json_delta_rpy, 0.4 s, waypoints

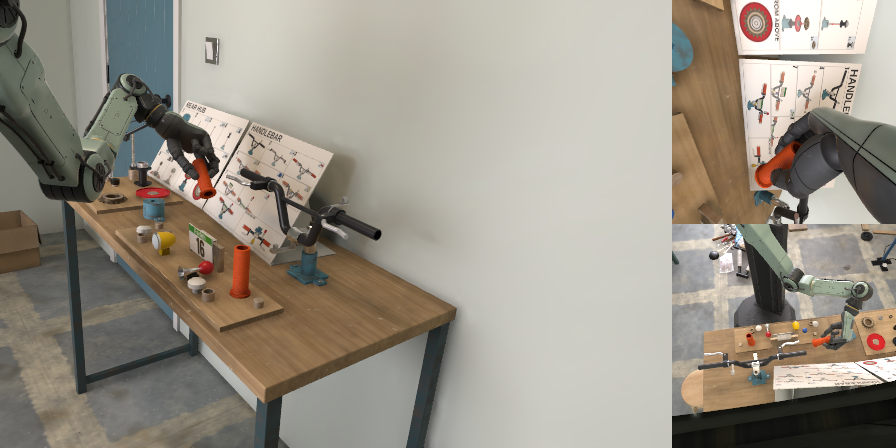R 320 540 163, 46 -63 -63, 72 68 -16, 21, tips 20 37 148, 31 77 149, 9 76 150, -13 52 67. Base. Camera 457 -721 498, 16 93 -33, 99 -13 11

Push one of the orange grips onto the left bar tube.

{"arm": {"position": {"x": 32.5, "y": 15.5, "z": 18.9}, "rotation": {"roll": -23.4, "pitch": -3.8, "yaw": 8.2}, "grip": 0.05, "thumb": {"thumb_x": 3.3, "thumb_y": 31.6, "thumb_z": -12.7}, "index": {"index_x": -2.5, "index_y": -14.1, "index_z": -4.8}, "middle": {"middle_x": -1.1, "middle_y": -16.2, "middle_z": -7.0}, "ring": {"ring_x": 0.0, "ring_y": 0.1, "ring_z": 0.0}}}
